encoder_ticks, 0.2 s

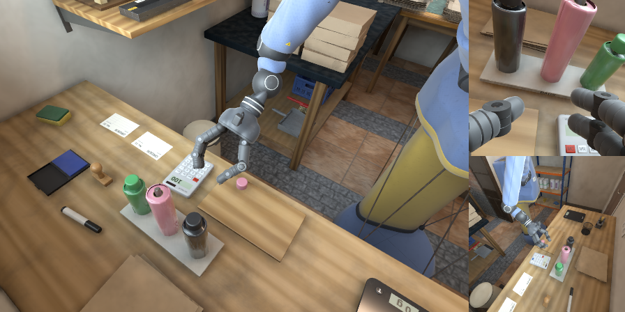R joints 149 35 102 124 64 -22 -155, 429 -859 1029, 72 -34 -61, -28 -94 19, 48, tips 0 -36 177, 15 35 178, -15 34 178. Torso joints 657. Base. Camera 817 -703 1572, -63 -16 -76, -28 96 4
3738,2450,3212,3463,2777,1795,286,48,0,-36,177,15,35,178,-15,34,178,657,0,0,2048

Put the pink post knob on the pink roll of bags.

3741,2459,3225,3564,2768,1676,250,48,0,-36,177,15,35,178,-15,35,178,658,0,0,2048
